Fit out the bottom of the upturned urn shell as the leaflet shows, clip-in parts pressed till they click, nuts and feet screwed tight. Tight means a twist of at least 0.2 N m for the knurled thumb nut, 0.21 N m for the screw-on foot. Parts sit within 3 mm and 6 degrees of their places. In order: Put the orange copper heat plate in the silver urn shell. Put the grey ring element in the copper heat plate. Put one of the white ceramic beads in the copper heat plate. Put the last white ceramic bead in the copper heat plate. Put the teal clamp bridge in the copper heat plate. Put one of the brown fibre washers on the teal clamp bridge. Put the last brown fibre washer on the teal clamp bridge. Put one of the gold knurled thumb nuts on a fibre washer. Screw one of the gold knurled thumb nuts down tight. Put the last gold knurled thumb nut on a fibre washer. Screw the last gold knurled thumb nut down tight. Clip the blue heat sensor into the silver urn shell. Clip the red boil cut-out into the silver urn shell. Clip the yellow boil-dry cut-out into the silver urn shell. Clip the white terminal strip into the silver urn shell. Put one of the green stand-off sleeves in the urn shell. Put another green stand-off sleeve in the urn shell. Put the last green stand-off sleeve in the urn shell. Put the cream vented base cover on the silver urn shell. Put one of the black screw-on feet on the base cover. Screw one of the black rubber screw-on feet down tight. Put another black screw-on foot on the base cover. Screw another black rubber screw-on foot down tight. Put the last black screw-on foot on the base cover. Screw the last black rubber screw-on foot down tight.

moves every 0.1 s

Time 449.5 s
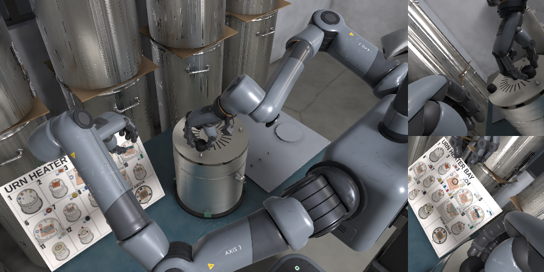C545 R499673411500600500408500540024t517526623i525566625m506566624r487542557e586618469 L452660400518594529450535420020t517471623i525435625m506435624r486434621e488666321

R500503500
hold
hold
hold
R500502500499500502500t501515496m500494498r500501499
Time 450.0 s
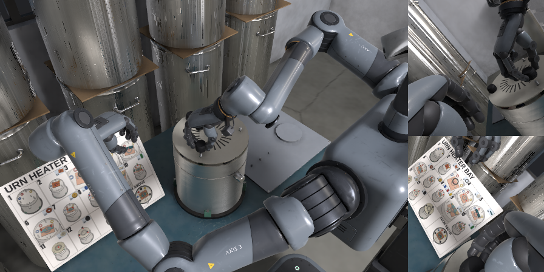C545 R499673411500600500408500540024t517526623i525566625m506566624r487542557e585618469 L452660400518594529450535420020t517471623i525435625m506435624r486434621e488666321

R501504500497500503500
R501505499497500503500
R501506499497500503500
R501506499498500503500
R501506500
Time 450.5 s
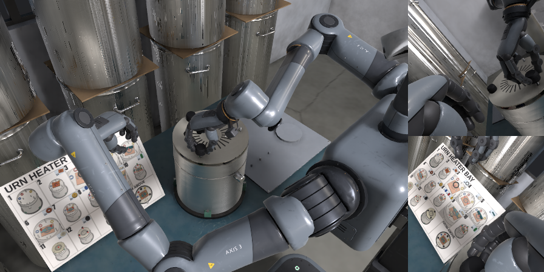C545 R499676410494600495408496540024t516526623i525566625m506567624r486543556e587622472 L452660400518594529450535420020t517471623i525435625m506435624r486434621e488666321

R500505500
R500505500
R500506500
R500506500
R500505500
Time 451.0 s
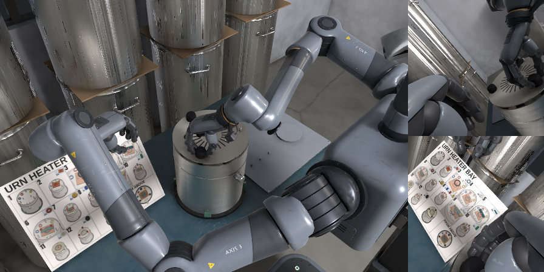C545 R499679410494600495408496540024t516526623i525566625m506566624r486543556e587623472 L452660400518594529450535420020t517471623i525435625m506435624r486434621e488666321

hold
hold
R500500500
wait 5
R500501500502507496500
R499502500505516493500t503513497i499492497m500495499
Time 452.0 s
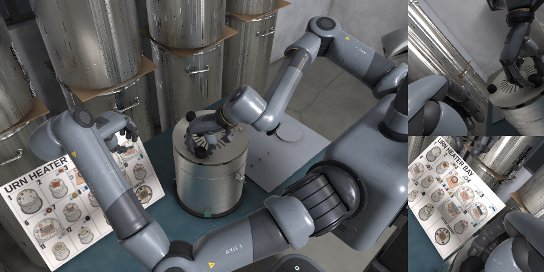C545 R499679410497600497411499547024t516526623i525566625m506566624r486543556e585623470 L452660400518594529450535420020t517471623i525435625m506435624r486434621e488666321

R498502500504530495500
R499501500501542498500t503512497e473497467
R500501500500548500500i499493498m500496499e474490461
R500500500500544500500t501509498i500495499m500497499e480476458
R500500499501522500500t500503500i500498500m500499500e492478474
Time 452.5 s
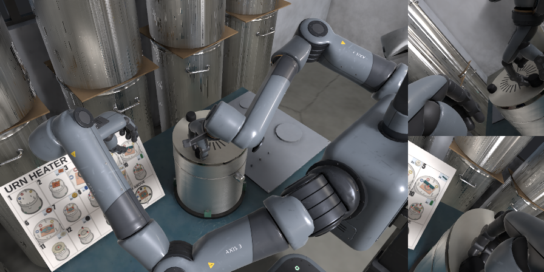C545 R499680411500600500465500594024t516526623i525566624m506567625r486543556e573616452 L452660400518594529450535420020t517471623i525435625m506435624r486434621e488666321

R500500499501495500500t500499500i500501500m500501500
R501501500499470500500i500501500m500501500
R501501500499453500500t500498500i500501500m500501500e524497535
R501501500499446500500t500498500i500502500m500502500
R501500500500447500500t500495500i500505500m500505500r500499502
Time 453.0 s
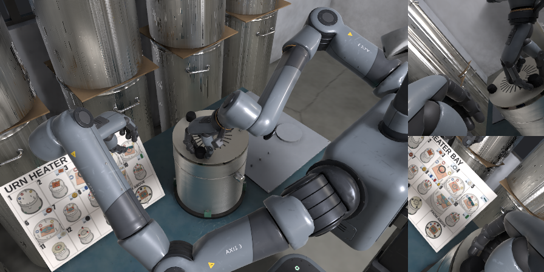C545 R499680410500600500412500548030t516523624i525568625m506569625r486543556e581614463 L452660400518594529450535420020t517471623i525435625m506435624r486434621e488666321

R500500501500460500500r500499505e523505525
R499499501499472500500t500498500r500499506
R499499499499468500500r500499505
R500500499499459500500i500501500r500499505e517505516
R501500501499457500500r500499504
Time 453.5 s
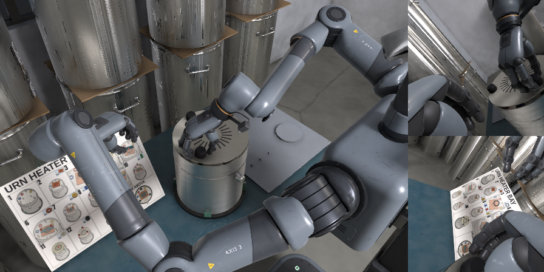C545 R499680410501600501402501479036t517520624i526573625m506573625r487541564e591617473 L452660400518594529450535420020t517471623i525435625m506435624r486434621e488666321

R500499501499459500500r500499503
R500499500499460500500
R500499499499460500500r500500501e493529503
R500500499500459500500e487539499
R500500500500456500500
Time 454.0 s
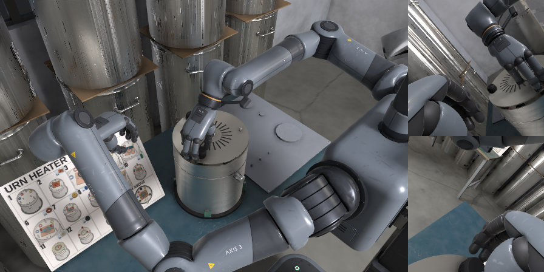C545 R499680411500600501445500417037t517520624i526573625m506573625r487540566e590628475 L452660400518594529450535420020t517471623i525435625m506435624r486434621e488666321

R501500500500453500500t500504500i500496500m500495500
R501499500500452499500t500510500i499491500m500490500
R501499499500458499500t500503500i500499500m500498500
R501500499500476499500t501506499i500499500m500499499r500500499e482502481
Rt501509497i500499499m500499498r500500497
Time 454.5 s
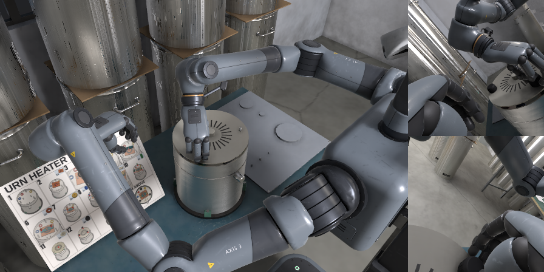C545 R499680411500600500508500400029t518523624i526569625m506568625r487540566e577637464 L452660400518594529450535420020t517471623i525435625m506435624r486434621e488666321

Rt500511497
R500500499500500500500t500512498i500495499m500496499r500500497
Rr500500497
R500499497t500510498
R500499497501507500500r500500497
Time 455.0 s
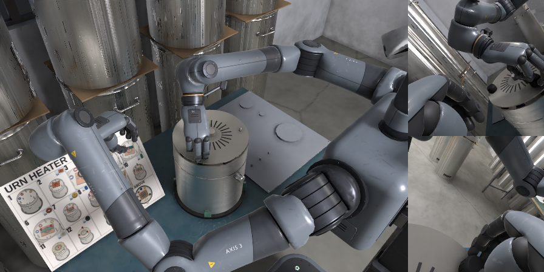C545 R499680411500600499507499400024t517525624i525566624m506566624r487540561e577637464 L452660401518594529450535420020t517471623i525435625m506435624r486434621e488666321

R499500498501528500500r500500497e518492520
R499500499501546500500
R500499499500549500500r500501497
R500500499500547500500e524468516
R499500499500544500500t502510498
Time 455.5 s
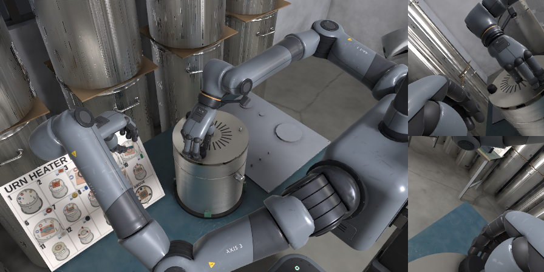C545 R499680411501600500432501426024t516525623i525566624m506566624r487541557e590628475 L452660400518594529450535420020t517471623i525435625m506435624r486434621e488666321

R499499499500541501500r500501499
R499499499500540501500e507466494
R499499500500540500500
R499499500500541500500
R499500500501545500500
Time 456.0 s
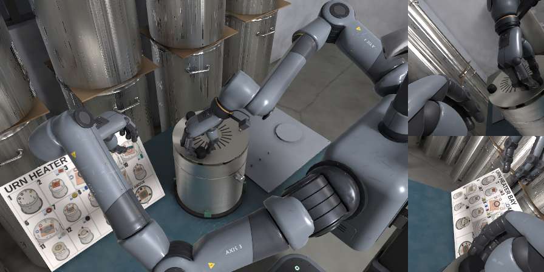C545 R499680411501600499400501495024t516525623i525566624m506566624r486542557e592613473 L452660400518594529450535420020t517471623i525435625m506435624r486434621e488666321

R499499500501550500500e479488477
R499499500502554500500
R499499500502555500500
R499498501502555500500e470496460
R499498501501555500500
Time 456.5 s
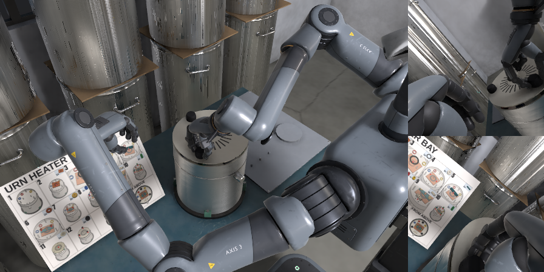C545 R499680411500600499443501582024t516526623i525567624m506566624r486542557e578609457 L452660400518594529450535420020t517471623i525435625m506435624r486434621e488666321

R499498500501542500500t502506499i500498500m500498500
R499498499502514499500t500501500i500499500m500499500
R499499499501485499500t500499500i500501500m500501500e505496506
R499499500500463500500t500498500i500502500
R500499500500452500500t500498500i500503500m500502500e525497535
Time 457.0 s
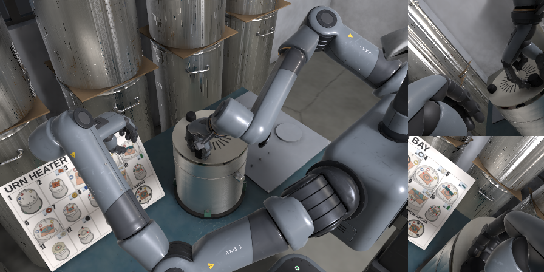C545 R498680410500600500433500574028t516524624i525568624m506568624r486542557e577609455 L452660400518594529450535420020t517471623i525435625m506435624r486434621e488666321

R501500500500448500500t500497500i500503500m500503500
R501501501500447500500t500497500i500503500m500504500
R500501501500447500500r500500501e527509531
R500500500500450500500i500502500r500499505
R501499500499455500500r500498506e515503514
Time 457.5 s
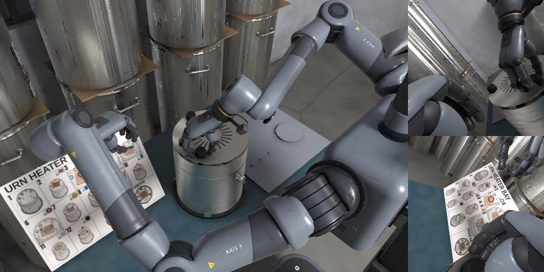C545 R499680410500600500401500487035t516521624i526572624m506572624r487541559e591612471 L452660400518594529450535420020t517471623i525435625m506435624r486434621e488666321

R500499501499458500500i500501500r500498506
R499499501500461500500i500501500r500499505
R499500500500462500500m500501500r500500504
R500501499499461500500e490544506
R501501499500457499500t500501500e484560501
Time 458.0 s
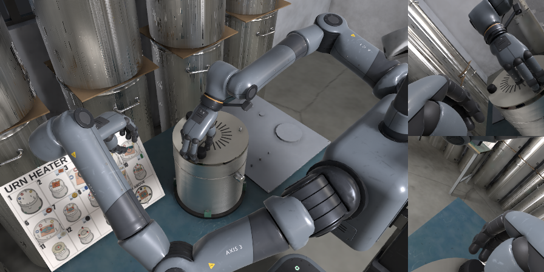C545 R499680410499600500437500422038t517519624i526573625m506573624r487540566e591623475 L452660400518594529450535420020t517471623i525435625m506435624r486434621e488666321

R500500501500453499500i500498500m500498500r500500501
R500500501500449499500t500501500i499493500m500492500
R501499499500450499500t500502500i500497500m500497500
R501499498500467499500t500507499r500500499
R501500499500488499500t501511498i500500499m500500499r500500497
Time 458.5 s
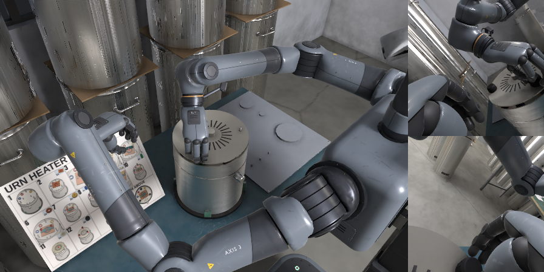C545 R499680410499600500508500400032t517521624i526569624m506569624r487540566e577638464 L452660400518594529450535420020t517471623i525435625m506435624r486434621e488666321

Rt501513498i500498500m500498499
Rt501513498i500497500m500497499r500500497
R501499497501502500500i500497500m500497499r500500497
R501499496501521500500t501511498i500497499m500497499r500500497e513493516
R501500497501542499500r500500497
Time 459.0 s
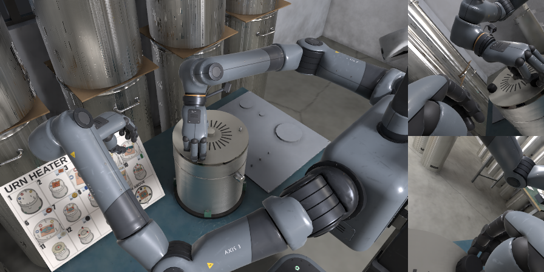C545 R498680411500600501486501401025t515525623i525566624m506565623r487540561e579637467 L452660400519594529450535420020t517471623i525435625m506435624r486434621e488667321

R502500498500550499500r500500497
R502499497499548500500t504511498e528470521
R501499497499545500500r500501497
R501500496500543500500
R501499496500542500500i500497500e508468497
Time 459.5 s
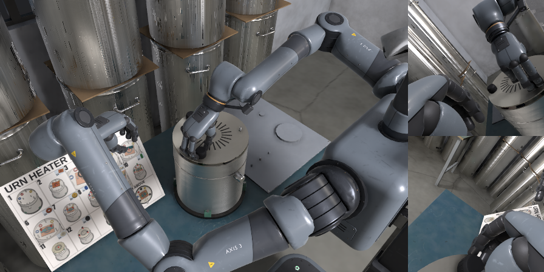C545 R499680411501600501415501447024t515525623i525566624m506565623r487541557e592622476 L452660401518594529450535420020t517471623i525435625m506435624r486434621e488666321

R500499497500542501500r500501499e501473492
R499499497500543501500r500502499
R499499497500546501500
R499499497500551500500t504510498e479490478
R499499497501554500500
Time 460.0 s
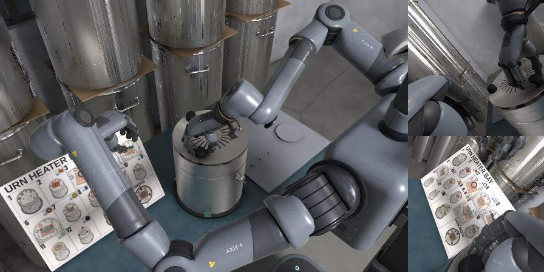C545 R499680411501600499405502531024t515526623i525566624m506565623r486543556e588613469 L453660401518594529450534420020t517471623i525435625m506435624r486434621e488666321

R498499497502555501500t505510498m500499500
R498498498502556501500e469494459
R498498498501556501500
R498498498501544501500t502506499i500498499
R498498499501517501500t500501500i500499500m500499500
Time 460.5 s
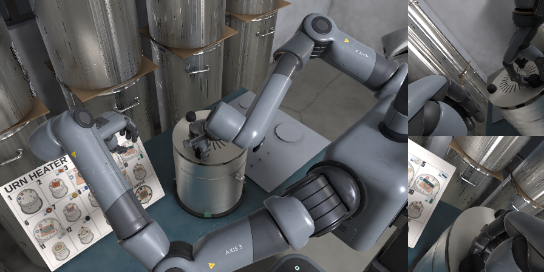C545 R499680411500600499464501593024t516526623i525568625m506567624r486543556e573613451 L452660400518594529450535420020t517471623i525435625m506435624r486434621e488666321

R498499499501489500500t499499500i500500499m500500499
R499499500501466500500t500498500i500501500m500501499e516494522
R499499500500453501500t500497500i500502500m500501499
R500500500500448501500t500497500i500503500m500502500e528501537
R500500500500447500500t500496500i500503500m500503500
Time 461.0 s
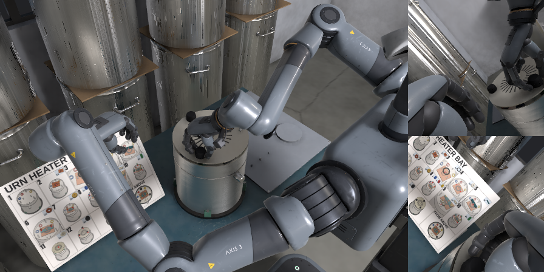C545 R499680410500600500410500544031t515522624i526570624m506569623r486543556e582612463 L452660400518594529450535420020t517471623i525435625m506435624r486434621e488666321

R501500500499448500500
R501500500499449500500m500501500e524510525
R500500500499453500500i500501500m500501501r500498504e517501514
R499499500499458500500t501500500i500501500m500501501r500499505e510498507
R500499500499460500500i500501500m500502501r500499505
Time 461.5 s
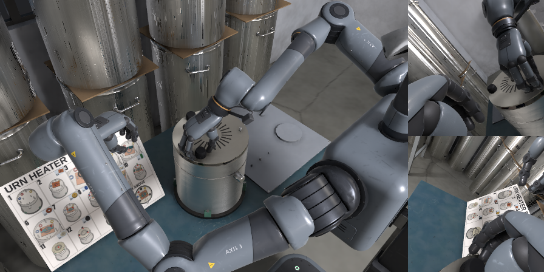C545 R499680410500600501410501457036t516520624i526572624m506572624r487542560e593614473 L452660400518594529450535420020t517471623i525435625m506435624r486434621e488666321

R500500500499461500500r500499506e497524506
R500500499500460500500e490548506
R500501500500456499500r500499504e483556498
R501501501500452499500i500498500m500498500r500499503
R501500499500449499500t500501500i499492500m500492500
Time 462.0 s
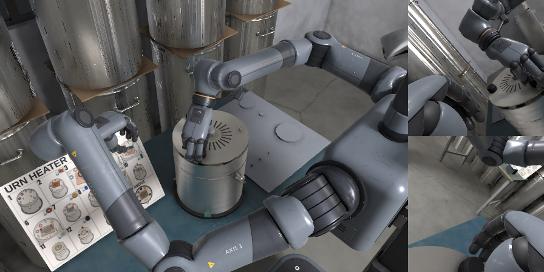C545 R499680411499600501471500404036t516520624i526572624m506572624r487540566e586635473 L452660401518594529450535420020t517471623i525435625m506435624r486434621e488667321

R501499498500451499500t500502500i500499500m500500501r500500501
R501499498499469499500t501507499i500499500m500499500r500500499
R501499499500489499500t501512498i500499499m500498499r500500497
Rt501514498i500496499
Rr500500497
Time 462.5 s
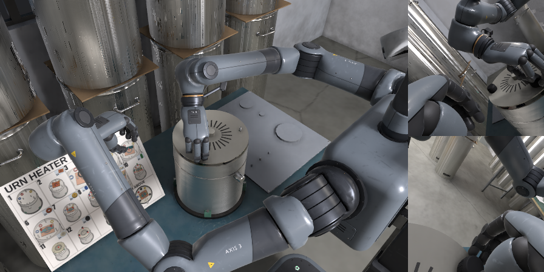C545 R499680411499600499508499400026t517524623i525567624m506567624r487540564e577639464 L452660401518594529450535420020t517471623i525435625m506435624r486434621e488666321

R501499497501502499500t501511498m500498499r500500497
R501499497501521499500i500497500m500498499r500500497e512495516
R501500497501542499500r500500497
R502500498500549500500t501511498r500500497e531483529
R503499497499548500500e527471521
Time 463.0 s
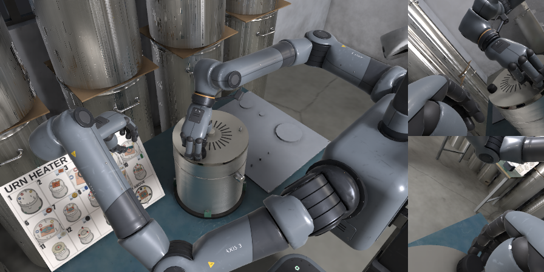C545 R498680411500600501451500413024t515526623i525567624m506565623r487540560e586634473 L452660401518594529450535420020t517471623i525435625m506435624r486434621e488666321

R502499496500546500500t504510498r500501497
R501500496500543500500
R501500496499541500500e507486502
R501500496500543500500r500501499e499499499
R500500496500547500500e492499494
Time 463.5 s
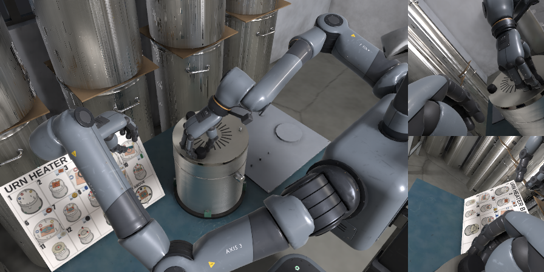C545 R499680411501600500403501477024t515526623i525567624m506565623r487541557e593624476 L452660401518594529450535420020t517471623i525435625m506435624r486434621e488666321

R500500496500550501500t505509498i500497499r500502499e484493486
R499499496501553501500e476491478
R499499497501555500500e470492470
R498499497501556500500
R498498498502555501500
